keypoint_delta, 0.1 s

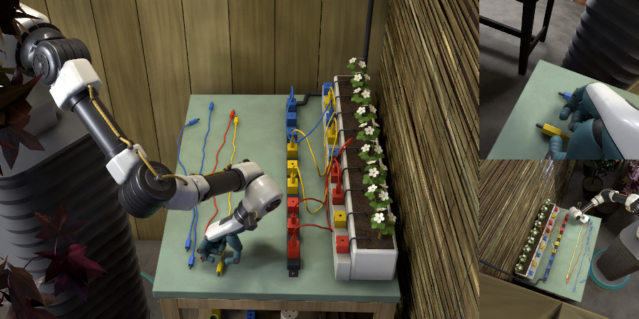R -92 1226 1034, -5 95 -31, -99 0 17, 13, tips 17 27 107, 17 67 108, 6 43 74, -10 41 66, -22 39 60. Base. Camera 1242, -2 65 76, 100 4 0

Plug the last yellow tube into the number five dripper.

R498517497497500500506500498t500500500i500500500m500500500r500500499l500500500 B500500500
